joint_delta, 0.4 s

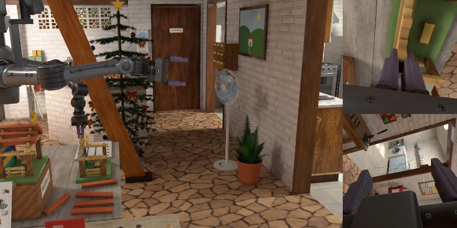R joints 97 63 -93 80 -14 -46 15, 754 -559 1499, 87 -49 -10, 3 -14 99, 94. L joints 79 38 -107 108 -70 -16 56, 399 175 1044, 0 0 -100, 97 -23 0, 12. Torso joints 651. Base. Camera 131 -1899 1692, 37 89 -25, 92 -39 -1

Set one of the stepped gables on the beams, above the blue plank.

L496497499495504497497488
